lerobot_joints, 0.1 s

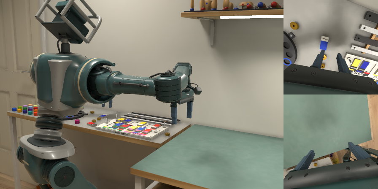R joints 105 84 -98 118 -86 95 -64, 361 -383 163, 1 0 -100, -99 -14 0, 110. L joints 76 59 -79 102 82 -90 62, 457 297 84, 0 0 -100, 34 -94 0, 40. Torso joints 359. Base. Camera -618 -1192 514, 66 72 -19, 74 -68 1
{"right_j1.pos": 104.7, "right_j2.pos": 83.7, "right_j3.pos": -98.5, "right_j4.pos": 118.2, "right_j5.pos": -86.1, "right_j6.pos": 94.5, "right_j7.pos": -63.7, "right_grip.pos": 100, "left_j1.pos": 75.8, "left_j2.pos": 59.0, "left_j3.pos": -79.4, "left_j4.pos": 102.1, "left_j5.pos": 82.5, "left_j6.pos": -90.0, "left_j7.pos": 62.3, "left_grip.pos": 36, "t1.pos": 359.0, "forward.pos": 0.0, "left.pos": 0.0, "turn_left.pos": 0.0}

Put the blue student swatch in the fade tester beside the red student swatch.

{"right_j1.pos": 104.7, "right_j2.pos": 83.7, "right_j3.pos": -98.5, "right_j4.pos": 118.2, "right_j5.pos": -86.1, "right_j6.pos": 94.6, "right_j7.pos": -63.7, "right_grip.pos": 100, "left_j1.pos": 73.8, "left_j2.pos": 62.2, "left_j3.pos": -79.3, "left_j4.pos": 100.0, "left_j5.pos": 81.9, "left_j6.pos": -87.9, "left_j7.pos": 57.5, "left_grip.pos": 36, "t1.pos": 359.0, "forward.pos": -0.1, "left.pos": 0.1, "turn_left.pos": 0.0}
